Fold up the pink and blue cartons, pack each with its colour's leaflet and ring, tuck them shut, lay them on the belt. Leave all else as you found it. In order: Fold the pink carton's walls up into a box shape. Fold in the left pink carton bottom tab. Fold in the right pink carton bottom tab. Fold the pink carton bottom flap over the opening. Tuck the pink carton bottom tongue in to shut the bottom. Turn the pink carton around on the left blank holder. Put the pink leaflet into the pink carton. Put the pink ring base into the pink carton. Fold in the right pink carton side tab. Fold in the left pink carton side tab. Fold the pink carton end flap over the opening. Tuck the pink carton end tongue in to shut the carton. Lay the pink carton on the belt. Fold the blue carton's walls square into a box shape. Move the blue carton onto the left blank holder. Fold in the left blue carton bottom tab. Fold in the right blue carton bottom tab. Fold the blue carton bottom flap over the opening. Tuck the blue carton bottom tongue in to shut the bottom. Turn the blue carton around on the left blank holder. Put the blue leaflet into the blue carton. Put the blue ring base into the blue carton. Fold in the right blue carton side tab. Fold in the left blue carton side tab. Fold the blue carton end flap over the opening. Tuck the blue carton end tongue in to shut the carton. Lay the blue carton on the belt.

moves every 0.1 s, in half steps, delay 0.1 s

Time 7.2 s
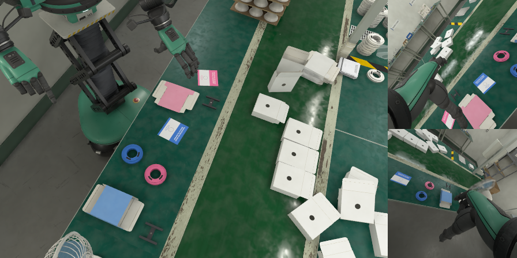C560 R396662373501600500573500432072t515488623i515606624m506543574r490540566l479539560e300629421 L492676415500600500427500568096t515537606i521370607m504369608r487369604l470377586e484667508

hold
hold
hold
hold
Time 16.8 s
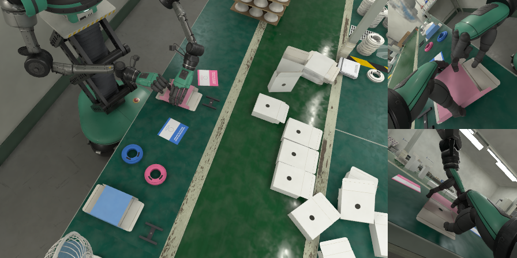C560 R480749446566571477568430477027t515517625i516574626m506543574r490541566l478539560e349717450 L498751444498600495546505589096t515518619i521387620m504387621r488389620l472391599e484693543

R474438513497500496500t500507500i500494500e472490480 L499496502i499503502
R483436522493504480500t500511500i500489500e481496496 L494474499
R489446540487506463500t499513500i500487500e491504516 L489448496501502498500i500505502
R492450551483508453500i500494500e503506520 L481436494t500497501i500507502r500501500l500501501
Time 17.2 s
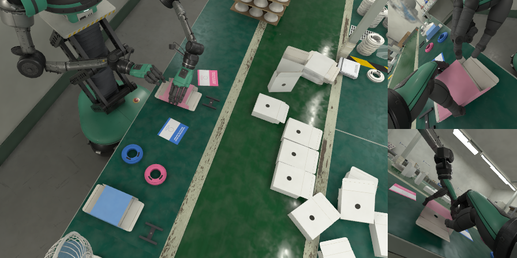C560 R475738449572565474561424478013t515527625i516565626m506543574r490541566l478539560e343716448 L497748443498600495546505589096t515516620i521387620m504389621r488391621l472394601e484693543

R493452553483508453500t500506498i500494498m500500499r500500499l500500499 L472440493500504500500t500495502m500501501
R495464541488504464500t500502500i500497500m500501500r500499500l501500500 L474458492
R499480522493502480500t500501500i500498500m500500501 L487476495t499494502i500507503r500502501
R502492505498500492500t501505499i501496499m500500499r500500499l500500499 L495492497
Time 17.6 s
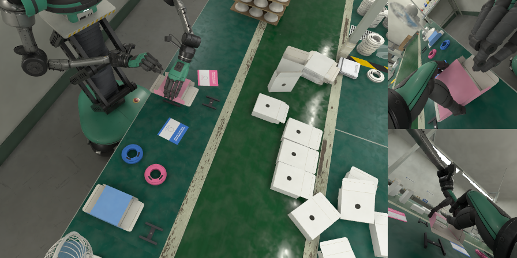C560 R475728458585540465537408485001t515534624i516558625m506544574r490540566l479539559e345717451 L492738442499600495548505588096t516515621i521387620m504389622r488391621l472395602e486690544

R502498501499500497500t500501500i500499500m500499500r499500500l499500500
R500500500t500501500i500501500l500500501 Li500509503m500502500r500504501
Rm500500501r500500501l500500501
Ri500501500
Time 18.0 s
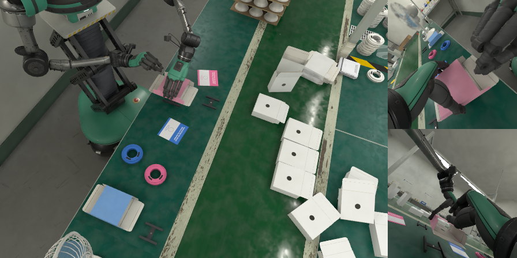C560 R475728458586538464535407485000t515536624i516556625m506543574r490540566l478539560e346717451 L492737442498600496548505588096t516515621i521387620m504389622r488391621l472395602e486690544

Lt499496501i500508503r500504501
Rt500498500i499503500
R503508511496500491500t500495500i499506500
R505516524492500482500t500495500i499505500
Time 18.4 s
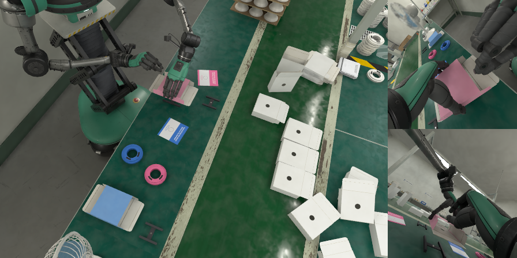C560 R475728458586537464534407485000t515535624i516558625m506543575r490540566l478539560e346717451 L492737442498600496548505588096t516515621i521387620m504389622r488392621l472395602e486690544

R509520533490500474500
R508522534490500474500
R511534534492498482500
R514552528496498491500
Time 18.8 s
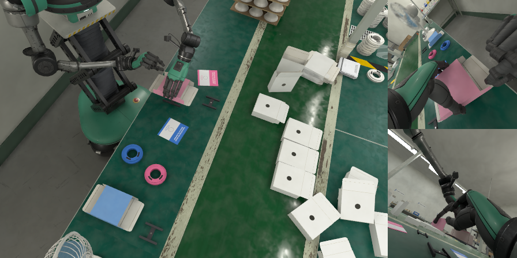C560 R477732465591519462518402492006t515531624i515562625m506544575r490540566l478539560e354718452 L492737442498600496548505588096t516515621i521387620m504389622r488392621l472395602e486690544

R514560517
R511554501
R509534489 Lt498496501i500509504m500502501
R510514478
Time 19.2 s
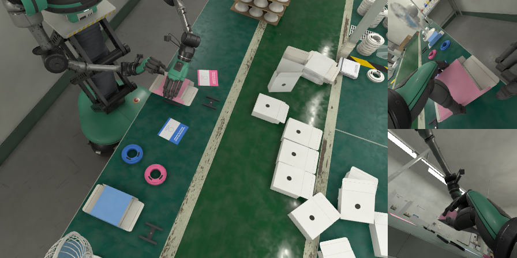C560 R479743467591517463515401494007t515531624i515562625m506544575r490540566l478539560e363718457 L492737442498600496548505588096t516515621i521387620m504389622r488392621l472395602e486690544

R501504470
R489504466
R487504470
R495500472
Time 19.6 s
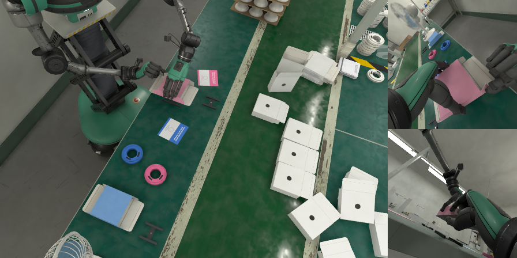C560 R479744461591517463516401493007t515531624i515562625m506544575r490540566l478539560e364717455 L492737442498600496548505588096t515516621i521386620m504389622r487392621l472395602e486690544

R506498478
R514500480
R519500487
R519500495
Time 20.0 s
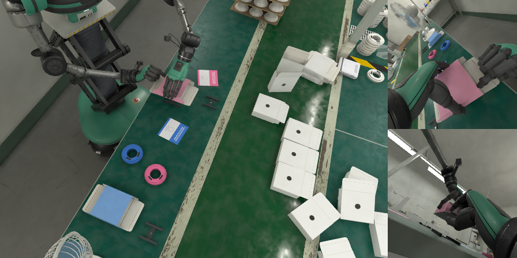C560 R480744457591517463516401493007t515531624i515562625m506544575r490540566l478539560e364717452 L492737442498600496548505588096t515516621i521386620m504389622r487392621l472395602e486690544

R516498500
R509500500
R487498499
R463496497
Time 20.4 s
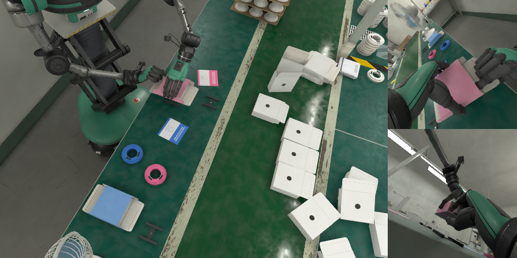C560 R483744456591517463516401493007t515531624i515562625m506544575r490540566l478539560e367716453 L492737442498600496548505588096t515516621i521386620m504389622r487392621l472395602e486690544

R438496479
R424496455e423496461
R428498425
R440500407
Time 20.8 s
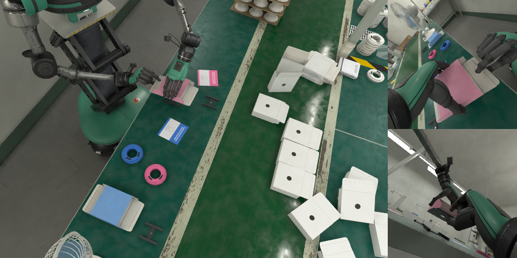C560 R470743450591518463516402493007t515531624i515562625m506544575r490540566l478539560e356716447 L492737442498600496548505588096t515516621i521386620m504389622r487392621l472395602e486690544

R464498409
R485500425
R509498452
R525500475
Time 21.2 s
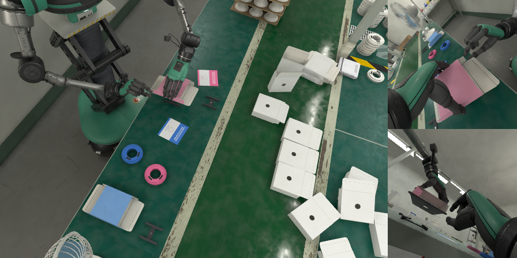C560 R463743433591517463516402493007t515531624i515562625m506544575r490540566l478539560e348713438 L492737442498600496548505588096t515516621i521386620m504389622r487392621l472395602e486690544

R528500504
R519504524
R513504530
R514502524
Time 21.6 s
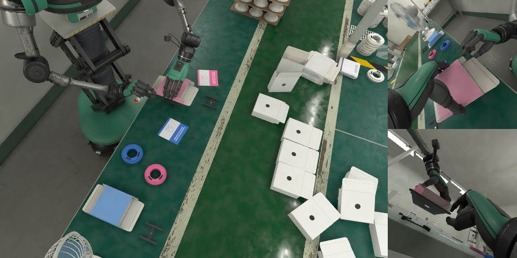C560 R468744435591517463516401493007t515531624i515562625m506544575r490540566l478539560e352713438 L492737442498600496548505588096t515516621i521386620m504389622r487392621l472395602e486690544

R519500515
R522500506
R523498497
R519500490
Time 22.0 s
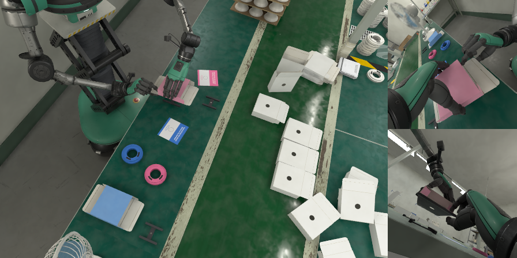C560 R472744437591517463516401493006t515531624i515562625m506544575r490540566l478539560e355714441 L492737442498600496548505588096t515516621i521386620m504390623r487392621l472395602e486690544

R512500491i500501501
R506500494
R491496508
R475494527
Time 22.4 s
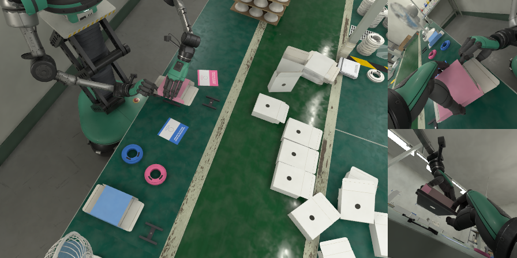C560 R474744436591517463516401493007t515531624i515563626m506544575r490540566l478539560e358714441 L492737442498600496548505588096t515516621i521386620m504390623r487392621l472395602e486690544

R473494535501500503500 L499504502
R485492531 L499510502
R500496525502500505500 L500526500
R510502524502500508500 L500538500
